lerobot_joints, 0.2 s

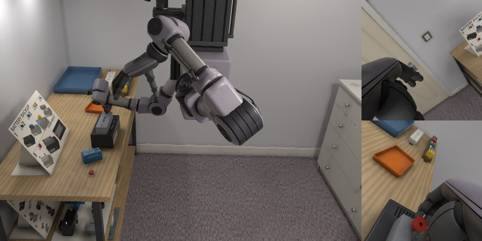R joints 21 14 78 -24 -100 88, 487 -486 149, -1 0 -100, -13 -99 0, 15, tips 14 32 123, 22 63 125, 5 61 123, -11 40 61, -27 37 55. L joints 56 112 131 -61 91 -143, 220 311 643, 0 0 -100, -100 0 0, 96, tips 15 12 123, 26 -105 124, 5 -106 125, -16 -106 122, -40 -102 103. Torso joints 788. Base. Camera 111 1267 1099, -2 -87 -50, -100 1 4
{"right_j1.pos": 20.8, "right_j2.pos": 14.3, "right_j3.pos": 77.5, "right_j4.pos": -23.9, "right_j5.pos": -100.0, "right_j6.pos": 88.2, "right_grip.pos": 16, "right_thumb_x.pos": 13.6, "right_thumb_y.pos": 32.1, "right_thumb_z.pos": 123.4, "right_index_x.pos": 21.9, "right_index_y.pos": 63.4, "right_index_z.pos": 124.6, "right_middle_x.pos": 5.0, "right_middle_y.pos": 61.2, "right_middle_z.pos": 123.4, "right_ring_x.pos": -11.4, "right_ring_y.pos": 40.0, "right_ring_z.pos": 61.3, "right_little_x.pos": -27.1, "right_little_y.pos": 37.4, "right_little_z.pos": 55.2, "left_j1.pos": 56.2, "left_j2.pos": 112.1, "left_j3.pos": 131.0, "left_j4.pos": -61.1, "left_j5.pos": 90.9, "left_j6.pos": -142.6, "left_grip.pos": 100, "left_thumb_x.pos": 15.0, "left_thumb_y.pos": 12.0, "left_thumb_z.pos": 123.1, "left_index_x.pos": 25.9, "left_index_y.pos": -105.4, "left_index_z.pos": 124.4, "left_middle_x.pos": 5.0, "left_middle_y.pos": -106.2, "left_middle_z.pos": 125.3, "left_ring_x.pos": -16.1, "left_ring_y.pos": -106.3, "left_ring_z.pos": 121.7, "left_little_x.pos": -39.7, "left_little_y.pos": -102.0, "left_little_z.pos": 103.2, "t1.pos": 788.3, "forward.pos": 0.0, "left.pos": 0.0, "turn_left.pos": 0.0}

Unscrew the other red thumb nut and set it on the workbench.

{"right_j1.pos": 13.8, "right_j2.pos": 17.3, "right_j3.pos": 87.1, "right_j4.pos": -18.8, "right_j5.pos": -90.2, "right_j6.pos": 72.0, "right_grip.pos": 1, "right_thumb_x.pos": 19.1, "right_thumb_y.pos": 63.2, "right_thumb_z.pos": 109.6, "right_index_x.pos": 21.0, "right_index_y.pos": 46.7, "right_index_z.pos": 118.8, "right_middle_x.pos": 5.0, "right_middle_y.pos": 49.8, "right_middle_z.pos": 118.1, "right_ring_x.pos": -11.4, "right_ring_y.pos": 40.0, "right_ring_z.pos": 59.7, "right_little_x.pos": -27.1, "right_little_y.pos": 37.3, "right_little_z.pos": 53.8, "left_j1.pos": 56.2, "left_j2.pos": 112.1, "left_j3.pos": 131.0, "left_j4.pos": -61.1, "left_j5.pos": 90.8, "left_j6.pos": -142.5, "left_grip.pos": 100, "left_thumb_x.pos": 15.0, "left_thumb_y.pos": 11.9, "left_thumb_z.pos": 123.1, "left_index_x.pos": 25.9, "left_index_y.pos": -105.4, "left_index_z.pos": 124.4, "left_middle_x.pos": 5.0, "left_middle_y.pos": -106.2, "left_middle_z.pos": 125.3, "left_ring_x.pos": -16.1, "left_ring_y.pos": -106.3, "left_ring_z.pos": 121.7, "left_little_x.pos": -39.7, "left_little_y.pos": -102.0, "left_little_z.pos": 103.2, "t1.pos": 788.3, "forward.pos": 0.0, "left.pos": 0.1, "turn_left.pos": 0.0}
